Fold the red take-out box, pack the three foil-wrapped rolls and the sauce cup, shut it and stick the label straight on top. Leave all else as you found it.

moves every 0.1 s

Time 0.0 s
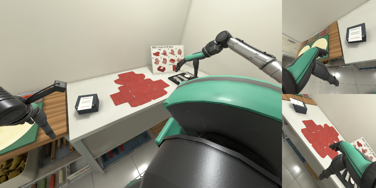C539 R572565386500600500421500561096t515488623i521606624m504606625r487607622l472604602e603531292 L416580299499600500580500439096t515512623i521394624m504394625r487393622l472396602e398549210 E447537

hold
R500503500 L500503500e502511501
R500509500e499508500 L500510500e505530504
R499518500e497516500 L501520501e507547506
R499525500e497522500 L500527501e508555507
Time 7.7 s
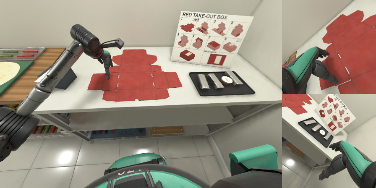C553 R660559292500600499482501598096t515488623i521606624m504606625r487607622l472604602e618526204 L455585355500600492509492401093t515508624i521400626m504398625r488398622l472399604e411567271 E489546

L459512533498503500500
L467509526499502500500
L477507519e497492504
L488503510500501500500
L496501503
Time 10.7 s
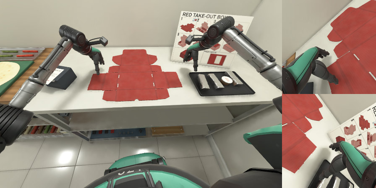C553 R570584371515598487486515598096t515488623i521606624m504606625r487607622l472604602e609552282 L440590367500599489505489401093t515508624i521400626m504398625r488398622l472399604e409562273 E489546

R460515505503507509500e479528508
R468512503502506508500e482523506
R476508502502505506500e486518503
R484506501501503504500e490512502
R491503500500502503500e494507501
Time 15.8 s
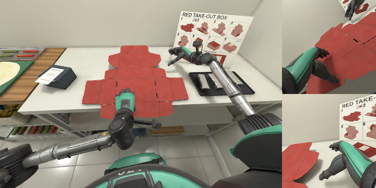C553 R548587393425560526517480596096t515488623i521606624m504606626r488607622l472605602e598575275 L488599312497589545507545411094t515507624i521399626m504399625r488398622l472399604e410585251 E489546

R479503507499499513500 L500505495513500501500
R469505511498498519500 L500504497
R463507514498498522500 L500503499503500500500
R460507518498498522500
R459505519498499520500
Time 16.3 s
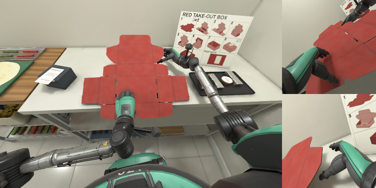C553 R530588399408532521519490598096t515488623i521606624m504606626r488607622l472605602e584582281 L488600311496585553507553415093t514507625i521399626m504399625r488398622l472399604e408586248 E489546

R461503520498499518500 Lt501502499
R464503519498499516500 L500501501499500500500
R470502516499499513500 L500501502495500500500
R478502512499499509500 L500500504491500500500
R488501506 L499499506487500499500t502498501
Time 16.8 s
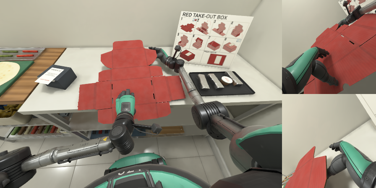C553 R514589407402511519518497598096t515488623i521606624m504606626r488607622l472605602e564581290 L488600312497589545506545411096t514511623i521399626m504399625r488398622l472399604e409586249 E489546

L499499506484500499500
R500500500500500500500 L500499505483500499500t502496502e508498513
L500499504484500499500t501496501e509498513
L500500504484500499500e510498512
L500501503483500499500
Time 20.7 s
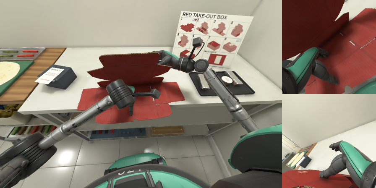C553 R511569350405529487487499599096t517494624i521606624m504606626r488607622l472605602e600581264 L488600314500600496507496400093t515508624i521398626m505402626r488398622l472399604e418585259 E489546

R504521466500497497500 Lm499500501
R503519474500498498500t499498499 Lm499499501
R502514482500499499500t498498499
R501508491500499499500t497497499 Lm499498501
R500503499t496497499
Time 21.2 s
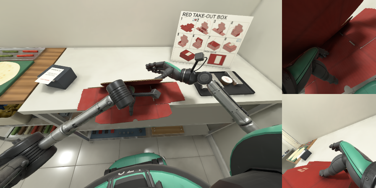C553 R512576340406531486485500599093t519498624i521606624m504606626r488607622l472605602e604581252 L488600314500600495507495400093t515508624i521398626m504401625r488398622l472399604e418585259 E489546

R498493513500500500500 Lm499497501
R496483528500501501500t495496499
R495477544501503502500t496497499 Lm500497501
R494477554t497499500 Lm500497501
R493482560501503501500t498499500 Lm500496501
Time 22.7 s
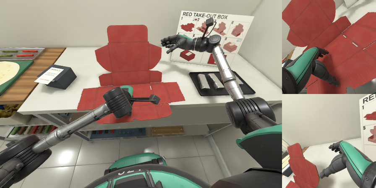C553 R538566386409539486482495598094t515492624i521602626m504601625r488602622l473597606e590571287 L486597313499600510508510401096t515512623i521394624m504388625r487393622l472399604e415584257 E489546

R537494487505482483500 L495487498513500501500m500506500
R528496487504483484500 L496490499510499500500
R521497490503487487500 L497493500507499500500m500502500
R511499494502492493500 L499496499504500500500
hold
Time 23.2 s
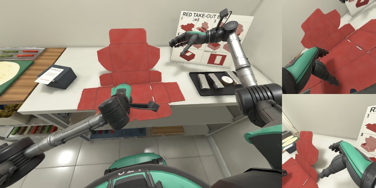C553 R550565381424557469460496591094t515492624i521602626m504601625r488602622l473597606e593560293 L485593313498597524508524403096t515512623i521394624m504394625r487393622l472399604e412584255 E489546

R500500499
hold
hold
B492502494
B477506482
L500499498 B462511470
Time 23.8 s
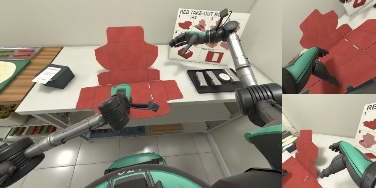C553 R550566380424557469460497591094t515492624i521602626m504601625r488602622l473598606e592559293 L485594313498597523508523403096t515512623i521394624m504394625r487393622l472399604e412583253 E489546

B454513464
B455513466
B465510473
B482506486
hold
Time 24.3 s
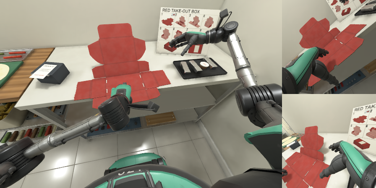C552 R550564381424558470460495591094t515492624i521602626m504601625r488602622l473598606e593560295 L485593314498597524508524403096t515512623i521394624m504394625r487393622l472399604e412584257 E489546

hold
hold
hold
hold
hold
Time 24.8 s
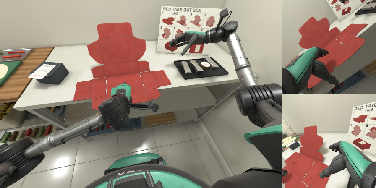C553 R550565381424557470460495591094t515492624i521602626m504601625r488602622l473598606e593560294 L485593314498597524508524403096t515512623i521394624m504394625r487393622l472399604e412584256 E489546

hold
hold
hold
hold
R491500493504492496500 L498501499504500500500
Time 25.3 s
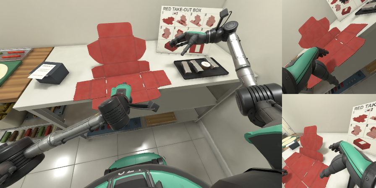C553 R550565381424558469459495591094t515492624i521602626m504601625r488602622l473598606e593560293 L485593314498597524508524403096t515512623i521394624m504394625r487393622l472399604e412584255 E489546

R482501487508484492500 L496503500508500501500
R473502483511477488500 L494505500512500501500
R470502481512474486500 L494505500514500501500
R467500480513472485500 L494505499515500501500
R466500480514472486500 L493506499515500501500
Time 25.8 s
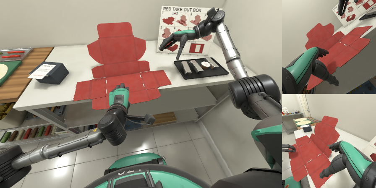C553 R537567371456579457424492564094t515492624i521602626m504601625r488602622l473598606e587557298 L482595314496589545507545411096t515512623i521394624m504394625r487393622l472398604e406584249 E489546

R463503481515472487500 L493507499515500501500
R460507482516472488500 L494507499515500501500e488497488
R456513484517472490500 L495507501514500501500e490497491
R453518486518473492500 L495507504513500500500e492497492
R451522487519473494500 L495507507511501500500
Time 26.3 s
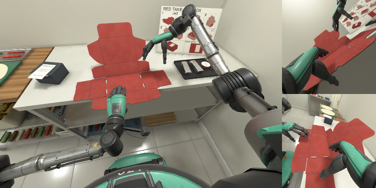C553 R516574363491595471402496518094t515492624i521602626m504601625r488602622l473598606e576556303 L479598316495575566506566425096t515512623i521394624m504394625r487393622l472398604e401583243 E489546

R451524488519474496500 L495505510508501500500
R454530489518476497500 L496503513505501501500
R459536491516478498500 L496501514
R468542494513483500500 L497500512
R477544497509488501500 L498500508
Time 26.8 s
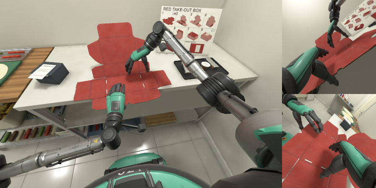C553 R496591360501600497402500480094t515492624i521602626m504601625r488602622l473598606e565561304 L477599322495571571505571430096t515512623i521394624m504394625r487393622l472398604e399581243 E489546

R487538499505494501500 L499499504
R494529500502497501500 L500499502t500501500
R499519500
R500512500 L500498500
L500491501
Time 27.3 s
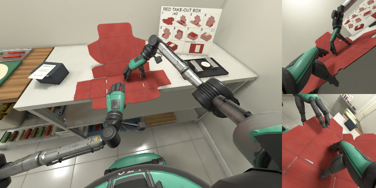C553 R493602360499600500403499475094t515492624i521602626m504601625r488602622l473598606e563566302 L477598323495571571505571429096t515513623i521394624m504394625r487393622l472398604e399581244 E489546

L499483503
L499477507e498494509
L498474510t500498501e498493512
Rm500501501 L496473515e498492512
R501507499500500498500 L496473518t501493503e499492512
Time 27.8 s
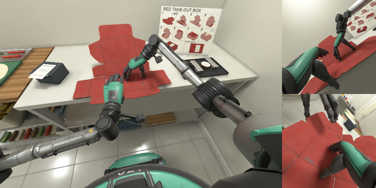C553 R493601361498600501403498476094t515492624i521602626m503601625r488602622l473598606e563566302 L476587327495571570505570429096t514520620i521394624m504394625r487393622l472398604e398578248 E489546

Rt500501500 L495475521t501490503e499491512
L495480523t502488504e500492512
Rm502502501 L494485526t502487504e500493511
Rm503502501 L493489527t502488504e500493511
L493495527e501495509
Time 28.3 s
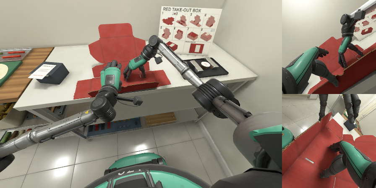C553 R493602361498600501403499476094t514492624i521602626m503601625r488602622l473598606e563566302 L473579338495571570504570429096t515512622i521394624m504394625r487393622l472398604e398574253 E489546

Rt501501500 L494500527t502492503e501496507
L494504525501500499500t502493502e502497506
Rm503501501 L494506522t502496501
Rt501501501 L495509518t502499500
L497509515t501502499
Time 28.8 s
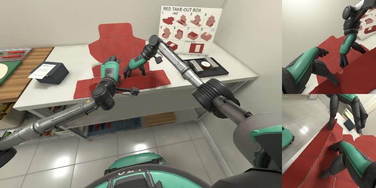C553 R493602360498600501403498476095t515492624i521602626m504602625r488602622l473598606e563566302 L470580348495571570505571429096t515510622i521394624m504394625r487393622l472398604e399573256 E489546

L498507509t501504499
L499505503500499500500t500497500i500503501m500503500r500503500l500503502
L499504493498499499500t500490502i500508501m500509500r500508500l500508504
Rm502500501 L499505485496499498500t499485502i500511501m500512500r500512500l500510505
L496506476493499495500i500513500m500512500r500512500l500509504
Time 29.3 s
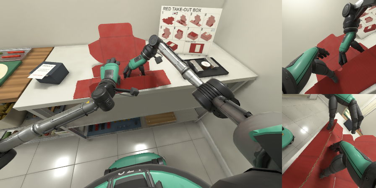C553 R493602360498600501403498476094t515493624i521602626m504602625r488602622l473598606e563566302 L470582345496574568507568427082t516501624i521404625m504404625r488403622l472406608e399573255 E489546

L492506472490498493500t499493501i500511500m500512500r500512500l500507502
L486509470486498490500t499498499i500505500m500510500r500510500e483494482
L480511471483498487500t499511498i500505500m500505500r500505500l500503500e477488478
Rt501500500m502499501 L472514475482498484500t499502500i500502500m500501500r500505500l500503500e472482471
L467515479481499483500t500492500i500506500m500501500r500501500l500501500
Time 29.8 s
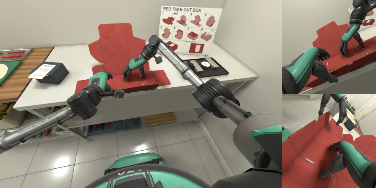C553 R493602360498600501403498476094t515492624i521602626m504602625r488602622l473598605e563566302 L461588331512588547522544413073t515502625i521414625m504414625r488415622l472414609e389570244 E489546

L464514484481501483500t500486500i500505500m500502500r500501500
L463512489481502483500t500501499i500501500
L463510492482502483500t500501499m500501500
L465508493484502483500t500499500i499500500m500501500
L472506495487502486500t501479499i500509500m500505500
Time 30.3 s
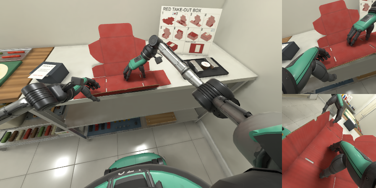C553 R493602360498600501403498476095t515492624i521602626m504602625r488602622l472598605e563566302 L445595324540590518525508404062t515493625i521417625m504416625r488415622l472413609e376553228 E489546

Rt501501500 L479504499491501490500t500498500i500499500m499500500
L484501513495501495500t500501500i500497500m500499500
L487500527
L492500535i500498500
L499500535
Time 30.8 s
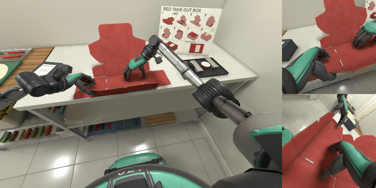C553 R493602360498600501403498476095t515492624i521602626m504602625r488602622l472598605e563566302 L438595334546588511524500403061t515492625i521416626m504416625r488415622l472413609e376552231 E489546

L508499531e512514529
Rt500501501 L516498528e513512529
L523497522t501498500
Rm501499501 L529496516t501497500
L533498507
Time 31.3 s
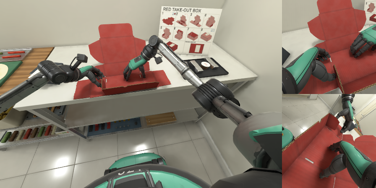C553 R493602360498600501403498476095t515492624i521602626m504602625r488602622l472598605e563566302 L448594345546588511524500403061t513492624i521416626m504416625r488415622l472413609e383559245 E489546

Rm501499500 L534499500
L530502494t503498500
L524503491500500500500
Rm501498501 L518505489
Rt500502500 L513505490
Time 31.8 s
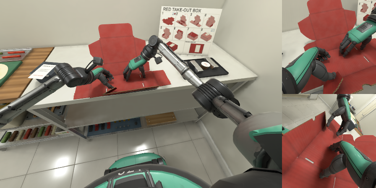C553 R493602360498600501403499476095t515492624i521602626m504602625r488602622l472599605e563566302 L461595341546588512525500403058t515488624i521416626m504416625r488415622l472413609e388564249 E489546

L507504493t501501500
Lt501502500
hold
Rt500502501m501498502 Lt500503500
L498500502
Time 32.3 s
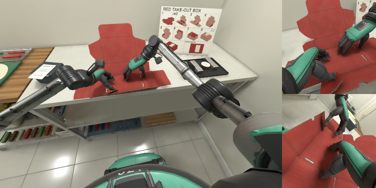C553 R493602360498600501403499476095t515492624i521602626m504602625r488602622l472599605e563566302 L462596340546588512524500403058t516489624i521416626m504416625r488415622l472413609e388564249 E489546

L487499508
Rm501498501 L473498514500501500500t499503499
L459498515
Rm501499501 L451499512e484483486
Rt500507502i500497501m500498501 L447499505t499499501
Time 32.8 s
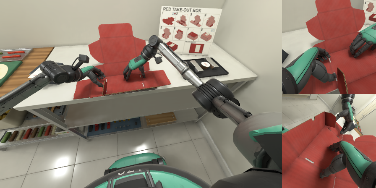C553 R493602360498600501403498476094t515493624i521602626m504602625r488602622l472599605e563566302 L445595345546588511523500403062t516492624i521416626m504416625r488415622l472413609e384560245 E489546

Rt500513502i500494501m500497500 L446500501501501500500
Rt500514503i500493502 L448500506
Rt500514502m500496500 L451501517t500499500
Rt501510502i500498501 L461501531500499500500
R501506500t501506501i500499500 L473502541
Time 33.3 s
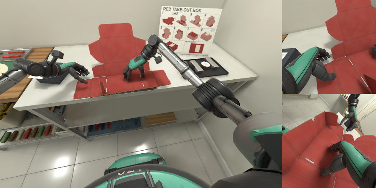C553 R493602360499600501403500476085t514499626i521596627m503601625r488602622l472599605e563566302 L422595353546588511522500402060t515491624i521416626m504416625r488415622l472413609e380555242 E489546

Rt501507501i500499500 L494503543
L513503537500500501500
L528504524
Rt501506501i500501500 L533503509e510503514
Rt500504501i500502500m501498501 L524501491e498500497
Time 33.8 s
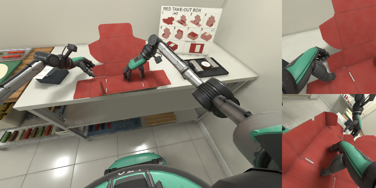C553 R493602360500600501403500475085t515498626i521596627m503601625r488602622l472599605e563566302 L430597365546588510522500402060t515491624i521416626m504416625r488415622l472413609e389559255 E489546

Rt500503501 L512498477e489497483
Rt500502500i500502499 L504498469
Rt500505501i500500499 L504498468
Rt500509501i500498500m500496501 L508499469
L513500472i500502500
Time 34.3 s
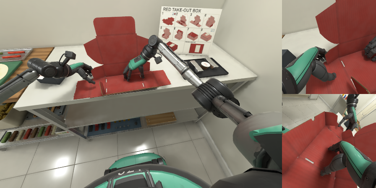C553 R493602360499600501403499476084t514499626i521594627m504601625r488602622l472599605e563566302 L433596350545588512523501403061t515491624i521414625m504416625r488415622l472413609e382557245 E489546

L519499476499501499500
Rt501509501 L524498482
Rt501507501i500502499m500497500 L529495492i500504500
Rt501504500i500503499m500498500 L532495501
Rt501502500i500504499 L533496511
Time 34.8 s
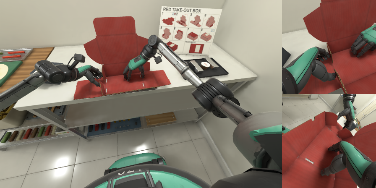C553 R493602360500600501403500475082t514499626i521593628m504600625r488602622l472599605e563566302 L447594345546588511523501403059t515491624i521416625m504416625r488415622l472413609e383558244 E489546

Rt501500500i500505499m500499500 L530499517
Rt501498500 L524503520
Rt501497500i500505499m500500501 L518505519e514505521
Rt501496500 L511506517500500501500
Ri500504499 L507506515i501499500
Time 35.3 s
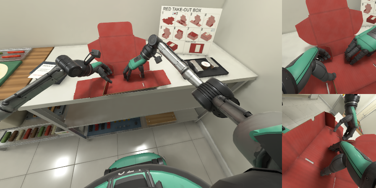C553 R493602360499600501403499475086t515498626i520598627m504601625r488602622l472599605e563566302 L456595354546588511522500403059t515491624i521418625m504416625r488415622l472413609e390562255 E489546

Rt501498499i500502499 L503504510
Rt500503500i500498500m500498500 Li501498500
Rt501508501i500496500m500497500
Rt501505501i500498500m500498500 Li500498500
Rt501502501i500501500m500499501 Li500498500
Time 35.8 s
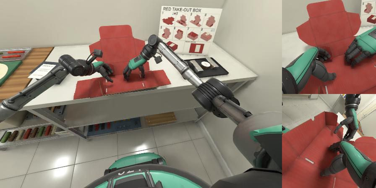C553 R493602360500600501403500475086t514498625i520597626m504601625r488602622l472599605e563566302 L457596355546588511522500403059t515491624i522417625m504416625r488415622l472413609e392563257 E489546

Rt501500500
Rt501499500i500502500 L500501501i499498500
Rt500497500m500500501
Li499498500
Rt500497499i500501499 L500501501
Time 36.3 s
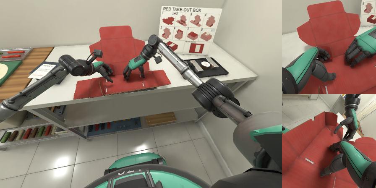C553 R493602360499600501403499475087t514497626i521599626m504600625r488602622l472599605e563566302 L457596355546588511522500403060t515491624i521416625m504416625r488415622l472413609e392563257 E489546

hold
hold
R502498500 L504498495499507503500t500495500i500504500m500505500r500505500l500506500
R503490500499501499500t501503500i500498500m500498500r500493500l500496502e504494503 L509496489499515507500i500505500
R507483501499502499500t501518502i500490502m501493500 L510494486501521510500t500495500m500505500r500505500l500505500
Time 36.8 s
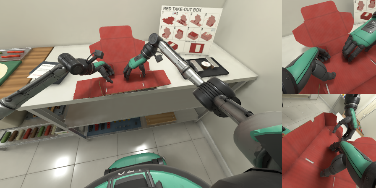C553 R494599360500600500403500476086t515498625i521598625m504600625r488598622l472597606e564565302 L459595352541591504509501400052t515487624i521419625m504420625r488419622l472419609e391561257 E489546

R514480501499504499500t502535500i500482503m501489500 L509494487502524510500t500499500i501500500m500501500r500503500l500502500
R529484500498508500500t500496499i500499500m500499500r500499500 L506496490503526509500t501489499i500505500m500503500
R543489499497512500500t500491498i500500498m500497500r500495500l500496502 L504497493504527508500t502475495i500513498m500507498
R554494499495515500500t499490498i500500498m500495500r500490500 L503498496505527508500t503463489i499521496m500511497r500501500
R555496498495516500500i500493499m500493500r500495500l500496502 L503498497505527508500t499507501i500498500m500499500
